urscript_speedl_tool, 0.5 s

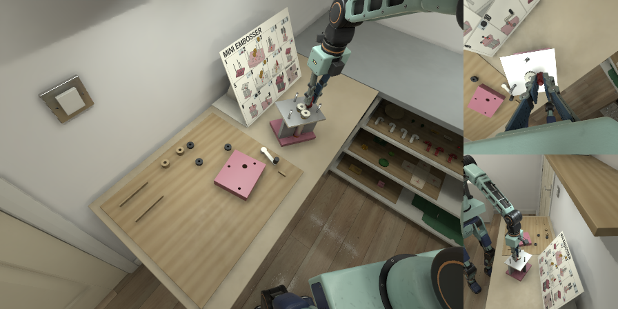R 297 570 620, 0 100 0, 92 0 40, 14. Base. Camera 743, 4 83 56, 100 -4 0

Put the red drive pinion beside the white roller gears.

speedl(in_tool([-0.001, 0.007, 0.008, 0.00, 0.00, 0.00]), a=5)
rq_move(255)
set_base([0.000, 0.000, 0.000])
